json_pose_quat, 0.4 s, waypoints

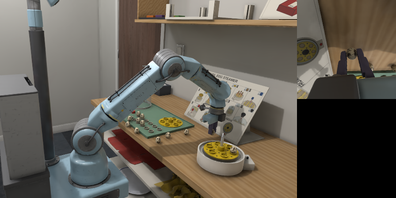R 636 -110 46, 0 1 -100, -98 -18 0, 23. Base. Camera -207 -810 514, 53 80 -30, 84 -54 4
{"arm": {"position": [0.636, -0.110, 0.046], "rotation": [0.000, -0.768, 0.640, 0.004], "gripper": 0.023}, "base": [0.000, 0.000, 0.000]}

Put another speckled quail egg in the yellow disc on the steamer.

{"arm": {"position": [0.629, -0.177, 0.106], "rotation": [0.002, -0.768, 0.640, 0.003], "gripper": 0.022}}
